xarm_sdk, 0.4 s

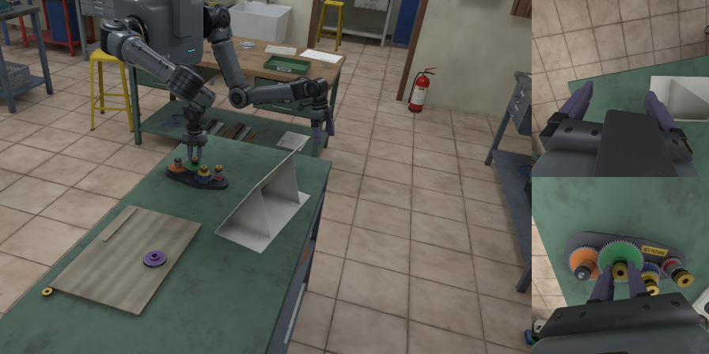R 212 -45 89, 0 0 -100, 84 54 0, 27. L 608 310 211, 34 0 -94, 0 -100 0, 94. Base. Camera 1355 -1163 1031, -48 69 -54, 79 61 8
right.set_servo_cartesian([211.7, -44.6, 88.9, 180.0, 0.1, 122.4])
right.set_gripper_position(241)
left.set_servo_cartesian([608.4, 310.5, 211.2, -179.9, -19.9, 0.1])
left.set_gripper_position(850)
base.move(0.0, 0.0, 0.0)

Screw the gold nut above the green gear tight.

right.set_servo_cartesian([211.8, -44.6, 89.0, 180.0, 0.1, 67.8])
right.set_gripper_position(0)
left.set_servo_cartesian([608.5, 310.4, 211.2, -179.9, -19.9, 0.1])
